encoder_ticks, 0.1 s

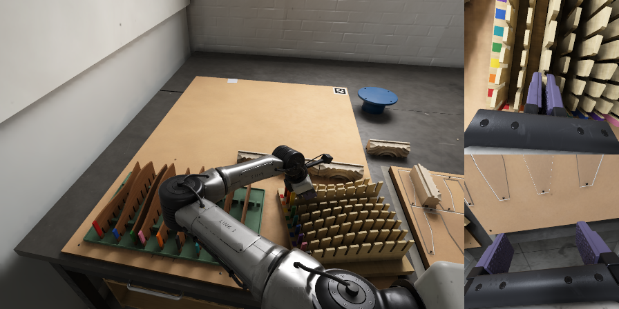R joints 83 76 -71 128 97 -101 52, 379 -360 220, 0 0 -100, 0 -100 0, 94. L joints 75 62 -85 112 -84 57 -30, 491 231 104, 13 -51 -85, -97 -25 0, 6. Torso joints 245. Camera -130 357 756, 75 16 -64, 20 -98 -1
2996,2917,1242,3502,3147,899,2638,94,2903,2750,1086,3326,1089,2701,1709,6,245

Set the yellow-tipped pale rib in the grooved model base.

2996,2916,1242,3502,3147,900,2638,94,2888,2750,1082,3320,1081,2688,1700,0,245
